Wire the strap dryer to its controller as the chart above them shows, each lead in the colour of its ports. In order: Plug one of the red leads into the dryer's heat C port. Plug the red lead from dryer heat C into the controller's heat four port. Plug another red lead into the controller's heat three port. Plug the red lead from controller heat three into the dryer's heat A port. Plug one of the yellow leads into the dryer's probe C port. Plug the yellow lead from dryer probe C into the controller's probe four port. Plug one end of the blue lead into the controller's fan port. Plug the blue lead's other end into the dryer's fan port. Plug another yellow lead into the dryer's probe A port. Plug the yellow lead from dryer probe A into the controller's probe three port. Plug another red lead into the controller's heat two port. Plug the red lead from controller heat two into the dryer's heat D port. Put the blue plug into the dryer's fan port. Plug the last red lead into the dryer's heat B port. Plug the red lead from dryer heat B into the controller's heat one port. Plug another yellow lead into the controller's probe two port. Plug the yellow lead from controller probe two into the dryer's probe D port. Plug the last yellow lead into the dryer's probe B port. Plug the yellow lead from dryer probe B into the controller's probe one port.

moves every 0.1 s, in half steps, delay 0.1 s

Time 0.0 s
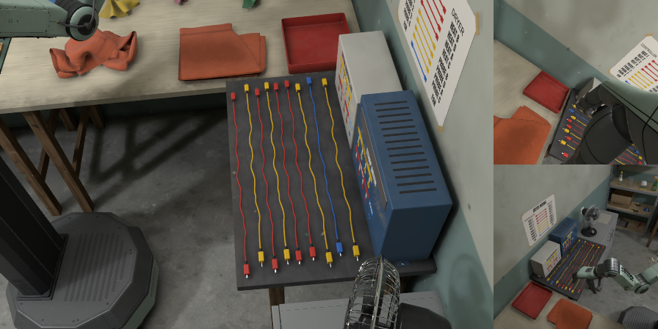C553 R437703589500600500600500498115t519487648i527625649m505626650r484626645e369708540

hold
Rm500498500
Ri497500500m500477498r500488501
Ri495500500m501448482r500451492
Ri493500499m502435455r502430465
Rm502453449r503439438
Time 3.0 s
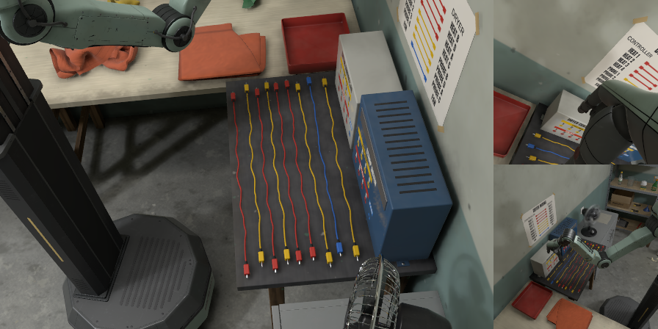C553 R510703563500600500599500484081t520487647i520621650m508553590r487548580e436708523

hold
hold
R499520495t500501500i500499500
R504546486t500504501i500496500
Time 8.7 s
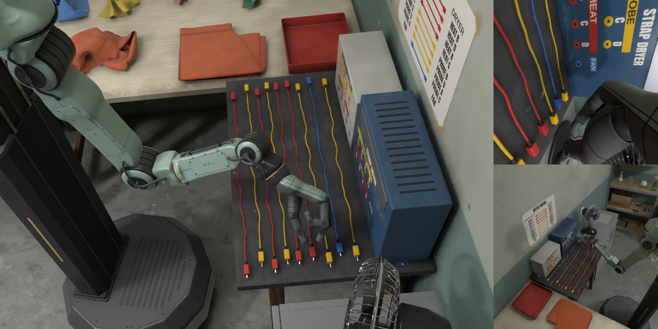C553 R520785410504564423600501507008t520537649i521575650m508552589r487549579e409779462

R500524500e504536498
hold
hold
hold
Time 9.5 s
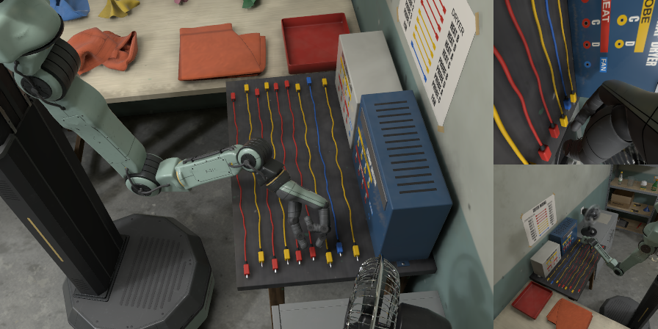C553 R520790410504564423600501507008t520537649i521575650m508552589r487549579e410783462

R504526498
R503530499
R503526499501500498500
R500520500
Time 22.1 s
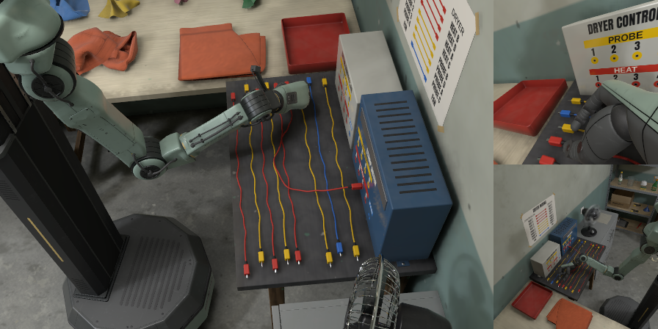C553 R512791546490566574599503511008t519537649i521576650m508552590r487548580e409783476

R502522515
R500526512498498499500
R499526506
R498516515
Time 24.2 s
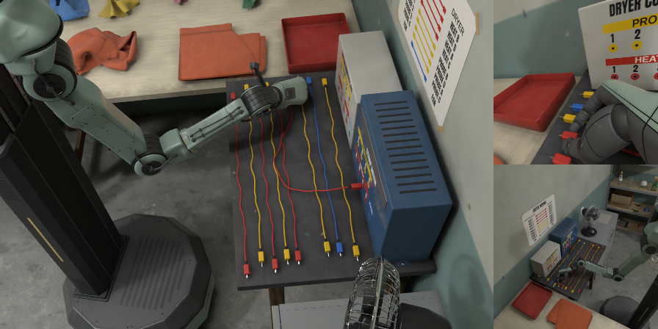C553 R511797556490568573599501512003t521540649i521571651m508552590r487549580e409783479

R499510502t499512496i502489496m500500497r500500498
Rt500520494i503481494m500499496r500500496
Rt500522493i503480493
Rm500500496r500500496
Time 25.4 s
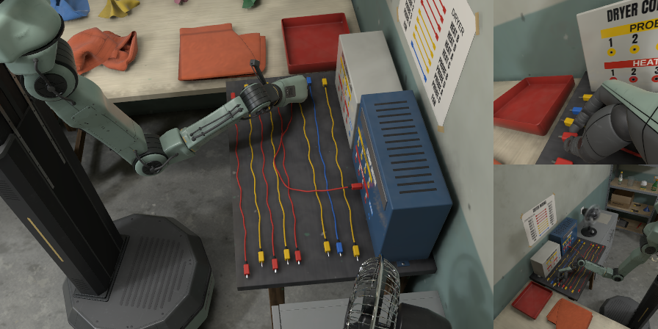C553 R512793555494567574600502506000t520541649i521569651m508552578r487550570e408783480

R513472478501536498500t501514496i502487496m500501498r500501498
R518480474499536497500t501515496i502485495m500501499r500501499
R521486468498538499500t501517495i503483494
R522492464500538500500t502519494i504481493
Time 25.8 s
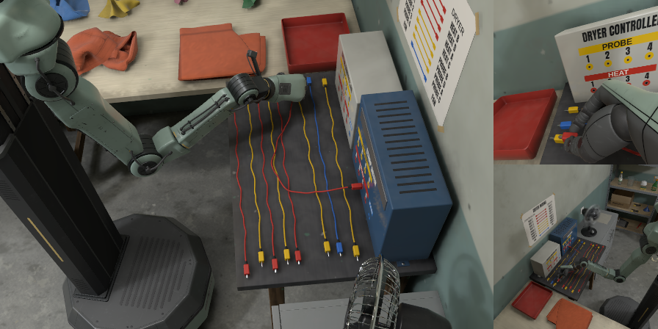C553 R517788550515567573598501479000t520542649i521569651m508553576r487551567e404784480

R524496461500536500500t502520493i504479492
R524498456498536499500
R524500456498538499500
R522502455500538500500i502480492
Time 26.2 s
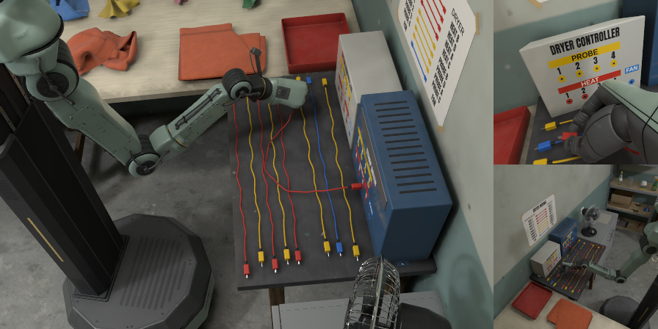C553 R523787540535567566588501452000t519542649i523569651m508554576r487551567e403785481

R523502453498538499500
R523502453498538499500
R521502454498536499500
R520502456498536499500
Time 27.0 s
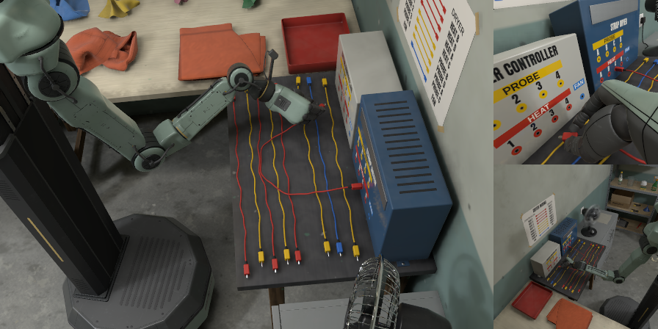C553 R533787520564566539551501414000t519542649i522569651m508554576r487551567e407783485

R518500471499538502500
R519502476499538502500
R520504482497536501500
R519504488497530501500
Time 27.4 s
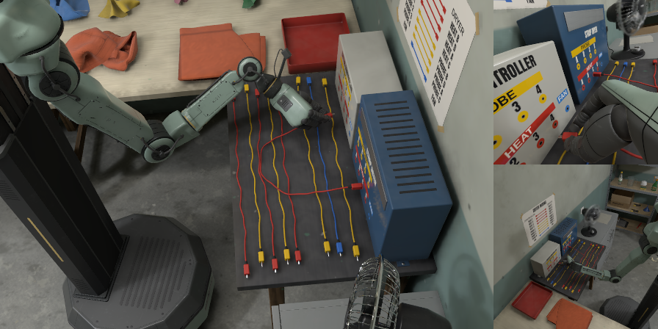C553 R537788512573566516521500402000t520542649i522569651m508554576r486551567e416778492

R516504493500524500500
R516506496500514500500t503515496i502485495
R518506497t502510497i501490497m500501499
hold
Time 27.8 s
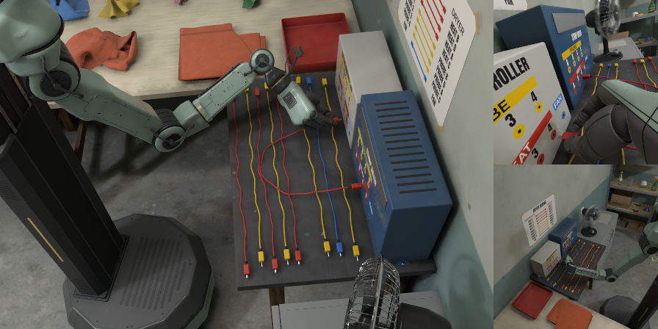C553 R541789510575566504507499400001t520542649i522569651m508554576r486551567e422774495

R503500499
hold
hold
R503500502502512501500t502515496i502486495m500499501
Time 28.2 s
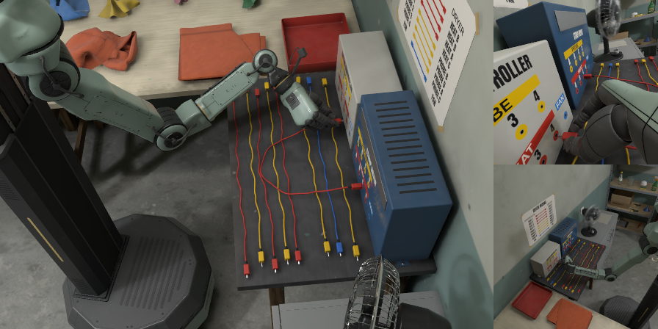C553 R542789510575566505507499400002t520541649i521569651m508555575r486551567e422774495

R506500506501520503500t503516495i503484494
R509500505499514502500t503518495i503483494
R508500502t502516495i502485495
R507498500i502485495
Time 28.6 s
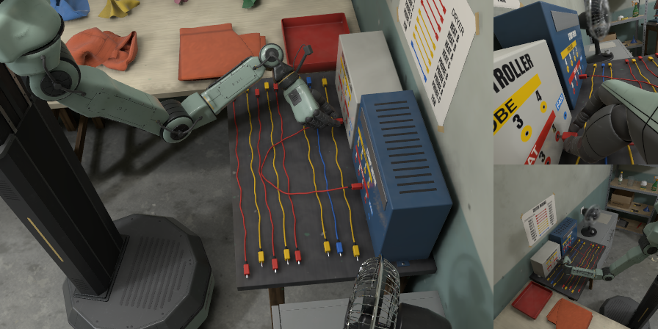C553 R544789510574567497497499400000t520542649i521569651m508554576r487551567e427770499

R504498500
R506500501
R508502502t503517495i503482494
Rt503520493i503479492
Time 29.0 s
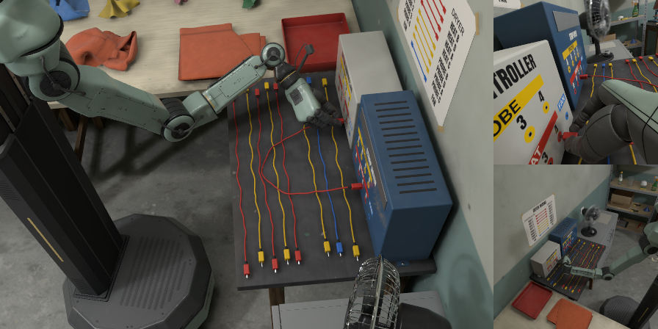C553 R545789510574567497497499400000t520542649i521570651m508554576r487551567e428769499

Rt503522492i504476490
Rt504525491i505474489
Rt504528489i505471487
R504502500501500498500t505530488i506469486
R506504501500500493500
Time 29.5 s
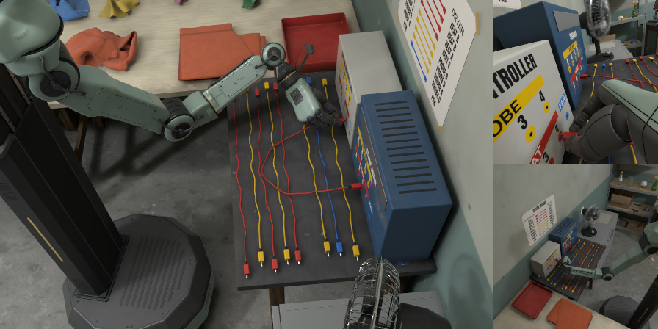C553 R545789510574567497497499400000t520543649i521569651m508554576r486551567e428769499

R508506502500500488500
R510506503502498489500
R511504502
hold
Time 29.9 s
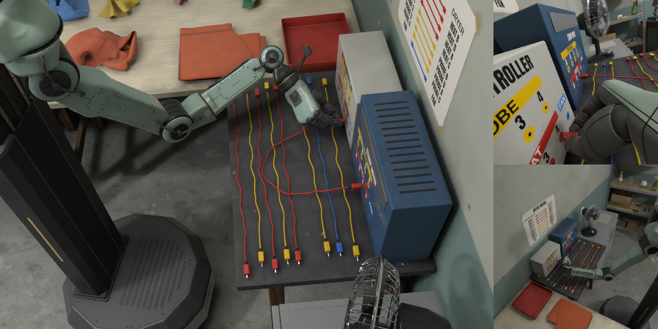C553 R545789511578562497496500400000t519543649i521569651m508554576r486551567e427770499

R511502502500500500500
hold
hold
R514504504
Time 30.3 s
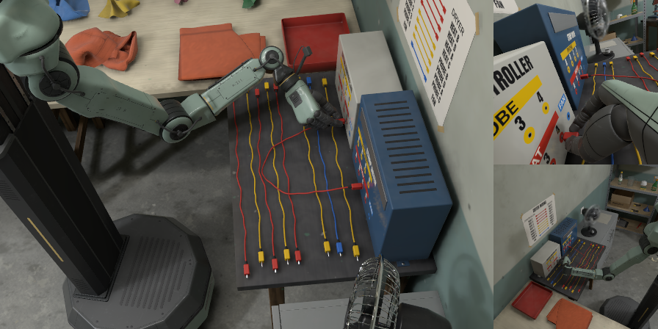C553 R545789510578562497496500400000t519543649i521569651m508554576r487551567e427770499

R516504505499498497500
R517502506
R517504506
hold
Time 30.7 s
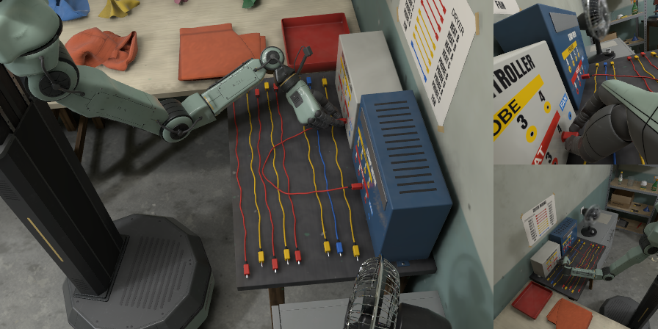C553 R547789511579561497496500400000t518543649i521569651m508554576r486551567e428769499

hold
R511504502t504515495i503484494
R508504502t501500500i500499500
R506504501t500499500i500501500
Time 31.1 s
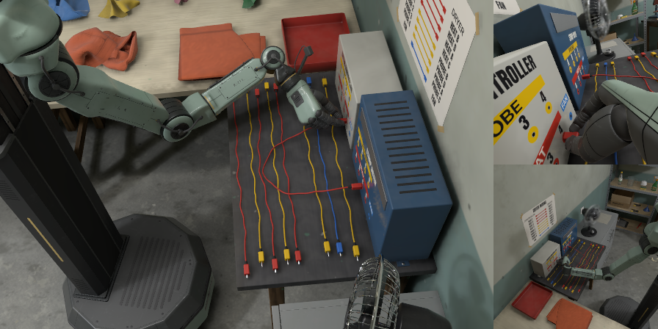C553 R547789511579561497496500400000t519543649i521570651m508554576r487551567e427770499

R503504499
R499502497t500499500i500500499
R497498498t500499500
R491484499t500495500i499504500m500500501r500500501
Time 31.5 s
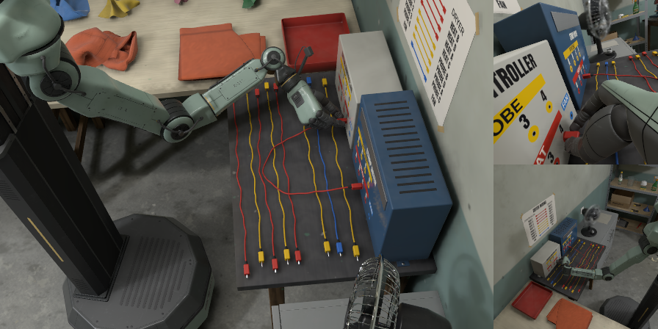C553 R547789511579561498497500400003t518541649i521572651m508554576r486551567e427770499

R484472500500498500500t501494499i499506499m500501504r500498505
R478466501502488501500i499504500m500499505r500499506
R473466502502476501500t501499500m500499509r500499506
R465472504500468500500i500499500m499499506r500499506
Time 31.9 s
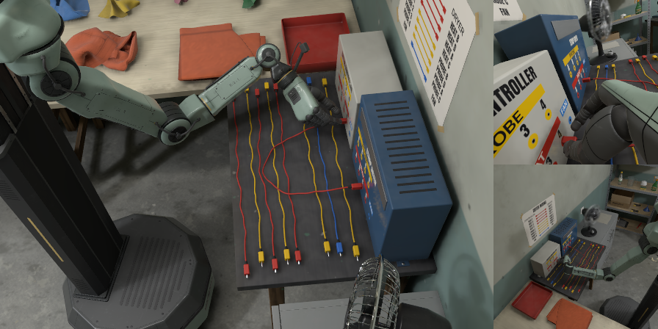C553 R543783511579562503504501400011t519535648i520577650m509553580r487550573e422774496

R460478508500464500500m499501505r500499506
R456484511500462500500t500501500m500500503r500499504
R454492514499462502500m500500503
R449502518499464502500
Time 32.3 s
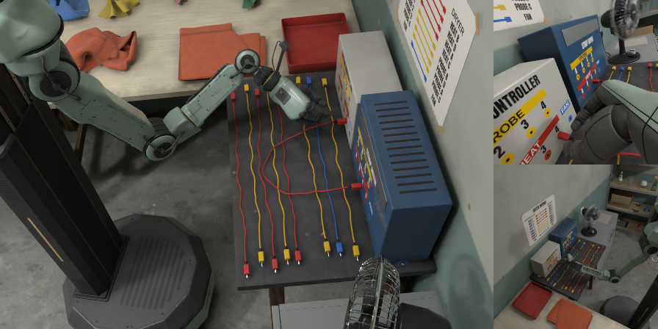C553 R535779514575562522527501404009t519536649i521576650m508553586r487549579e413780489

R447506522502464501500m500500502r500500501
R446510524502462501500
R444512523499462502500
R443514524499462502500
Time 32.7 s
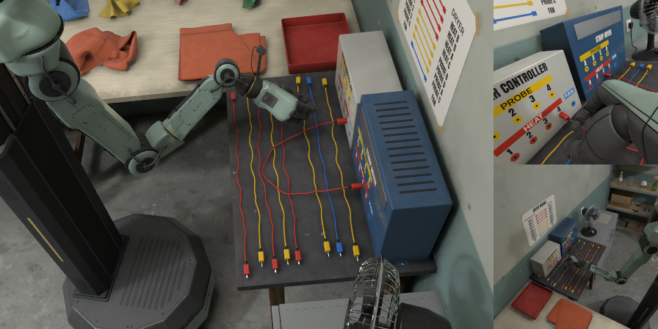C553 R521781520563564544556501417009t519537649i521576650m508553589r487549580e397786480

R444516527502464501500
R444516527502464501500
R444514527499462502500
R446514528499462502500
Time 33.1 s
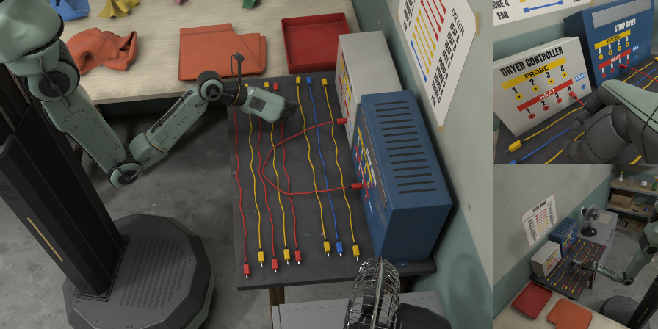C553 R508784526548564560577501437009t519537649i521576650m508553589r487549580e386789473

R448514527501462503500
R454512526501462503500
R458510524499462502500
R463510522499462502500
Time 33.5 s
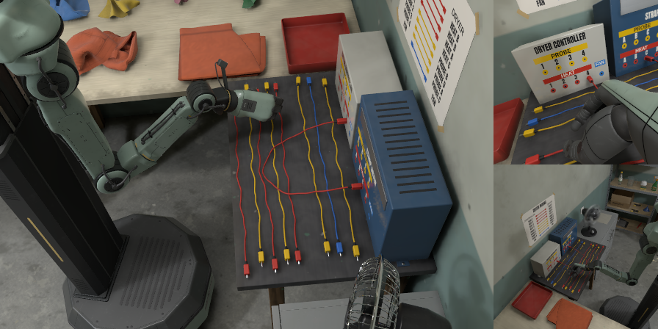C553 R497786532530565569591502458009t519537649i521576650m508553589r487549580e380789470

R467512520499462502500
R476512516499462502500
R485512514499464502500
R492510509499470502500
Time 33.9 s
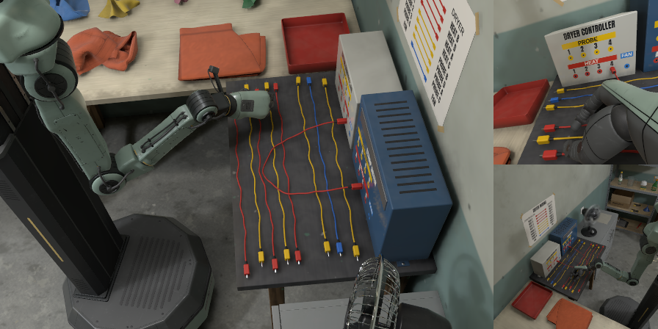C553 R488789537507566574599502489009t519537649i521576650m508553589r487549580e380789469

R499508506500476500500
R502510504500484500500
R504510500499492502500
R503506499
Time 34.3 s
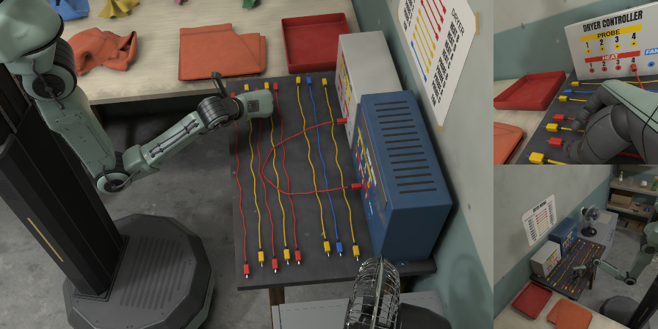C553 R487791539495567574600502505009t519537649i521576650m508553589r487549580e384789470

hold
R500500500
hold
R501500503
R499502513
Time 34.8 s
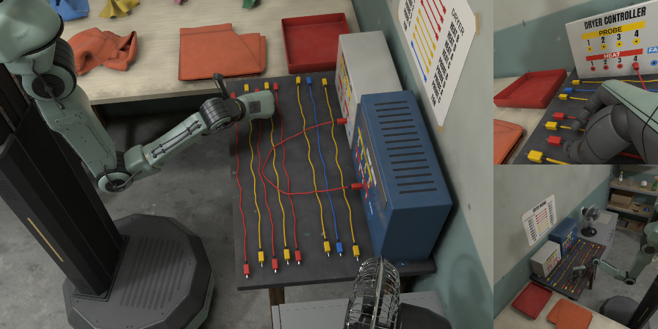C553 R487792539494567574600503506009t519537649i521576650m508553589r487549580e384789470

R498504527500498500500
R498512538
R499518541501498498500
R499522532
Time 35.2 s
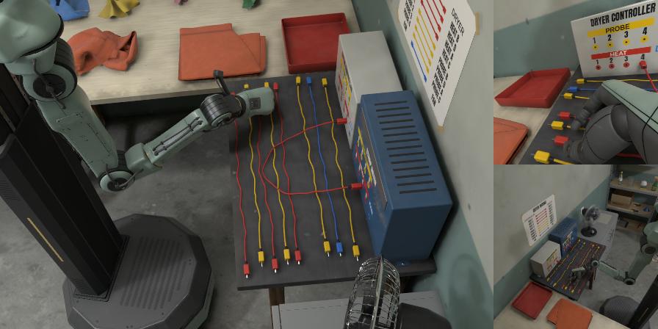C553 R487793545493567574600503507009t519537649i521576650m508553589r487549580e385789471

R499520518
R500518507
R501514503
R499508502
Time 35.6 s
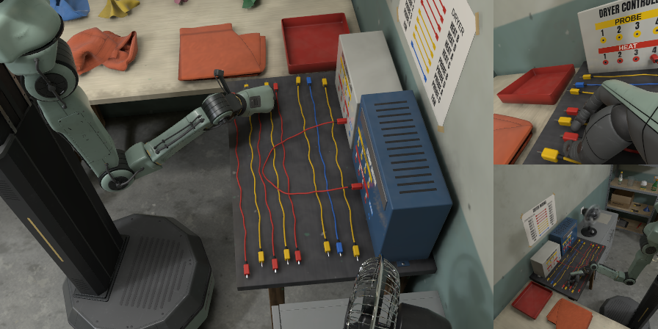C553 R487797549493567574600502507009t520537649i521576650m508553589r487549580e385789471

R499508502
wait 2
Rt499503500i500496500
Rt499504500i500495500
Ri501495500
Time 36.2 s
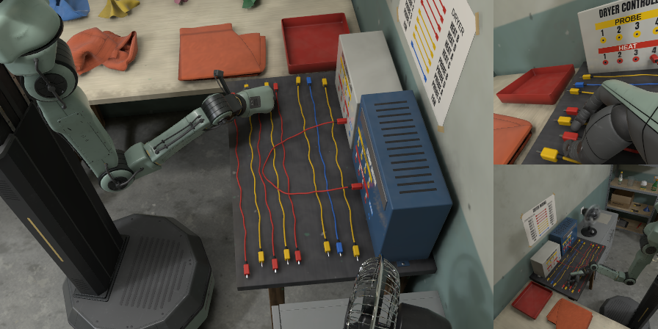C553 R487797549494567574600501507007t520537649i521574650m508553589r486549580e384789471

Rt499505500i501494500
Rt499505500i501495500
Rt499502499i500498499
Rt499510497i501490497m500500499r500500498
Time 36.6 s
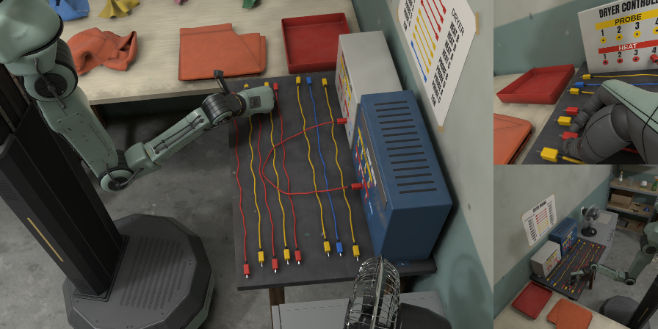C553 R487797549494567574600502507002t521540649i522570651m508553589r486549580e384789471

Rt500517495i503483495m500499496r500500496
Rt500521494i503480493
Rm500500496r500500496
Ri503480492m500500496r500500497
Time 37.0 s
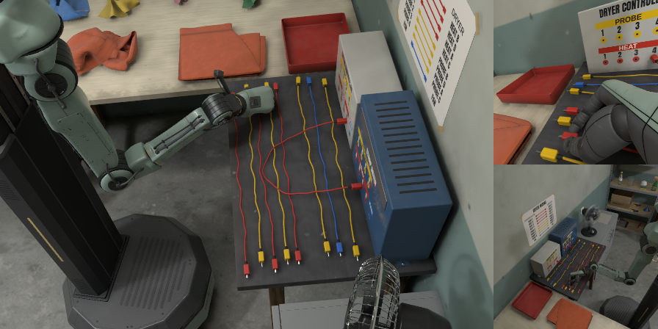C553 R487797549494567574600501507000t521541649i522568651m508552586r486549577e385789471

Rm500500496r500500497
Rm500500496r500501497
hold
R499500502m500500496r500501497
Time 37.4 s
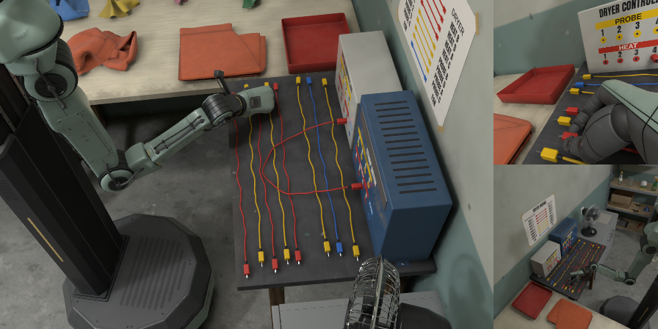C553 R487797549493567574600502507000t521541649i522568651m508552581r486550573e385789471

R499486502
R500462500500502500500t501520493m500500497r500501497
R502434497500508500500t501515495i502486495m500501498r500501497
R507416492500516500500t501513496i502487496m500501498r500501497
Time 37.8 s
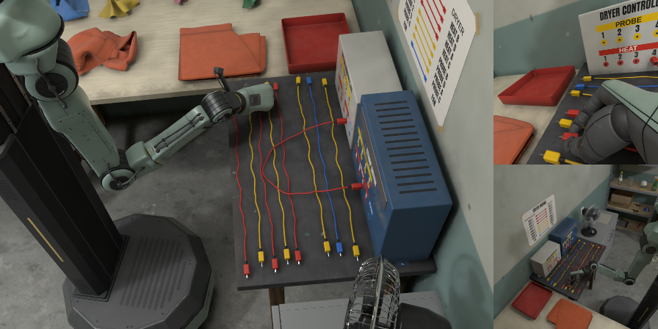C553 R487792549494567574600502506000t519541649i522568651m508552577r486551570e387789472

R512410491500526500500t501515495i502485495m500501498
R521420489500534500500t502517495i503483494m500501499
R528438484500538500500t502518494i503481493
R533458480500538500500t502520493i503480492
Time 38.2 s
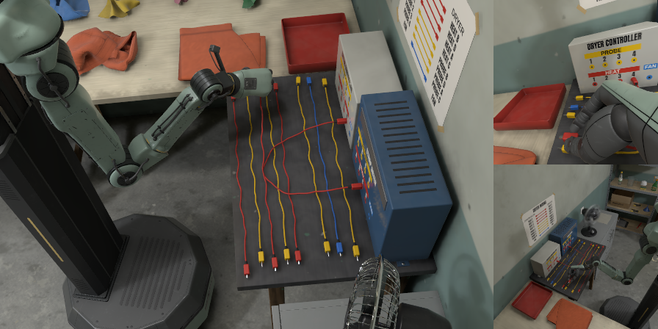C553 R490775547508567574599502487001t519541649i521569651m508554576r486551567e391788475

R537474478500538500500
R541492475500536500500
R543504475498536499500
R546514474498538499500t502517495i503483494
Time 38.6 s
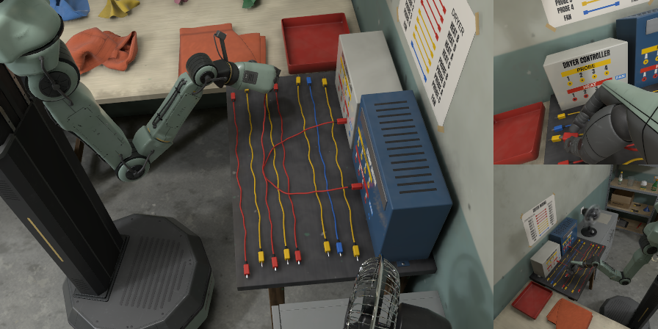C553 R499769542528567569592502460001t519542649i521568651m508554576r486551567e395787479

R547522472500538500500t502519494i503481493
R548528471498538499500t503520494i504480493
R550532472498538499500
R549536473498538499500
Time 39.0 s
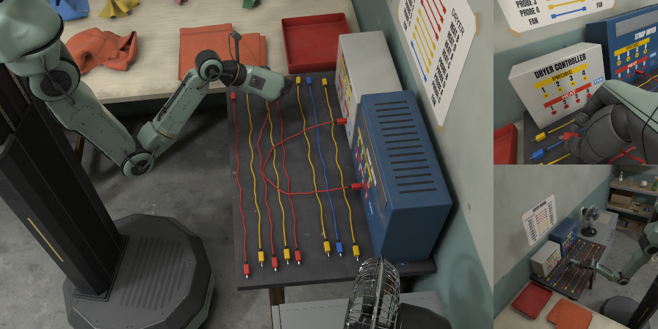C553 R512774534549567556574502433000t519542649i522569651m508554576r486551567e399786482

R549536473498538499500
R549534473498538499500
R548532475498538499500
R544532477500538500500
